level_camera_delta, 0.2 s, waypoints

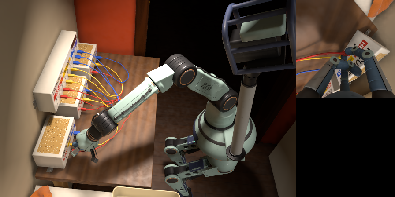R -227 1072 641, -52 85 4, -85 -52 7, 17, tips 0 28 101, 11 1 142, -10 1 143. Base. Camera 1129, 5 74 67, 100 -7 0

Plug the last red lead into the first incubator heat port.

R492519478500500505503t500500501i476498485m524499485 B500500500
